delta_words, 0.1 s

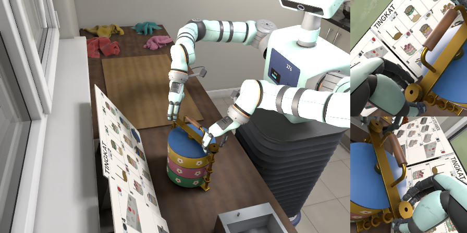R 33 582 743, 1 100 1, -29 1 -96, 35, tips 12 16 104, 18 63 106, 3 63 105. L 151 584 593, 1 100 1, 89 -1 45, 35, tips 13 -15 105, 18 -63 105, 3 -63 105. Base. Camera 796, 3 62 78, 100 -5 0

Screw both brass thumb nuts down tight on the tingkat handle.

R left 1 ccw 23 open 1t500499500i500500500m500500500 L right 0 ccw 22 close 1t500500500i500500500m500500500 B500500500
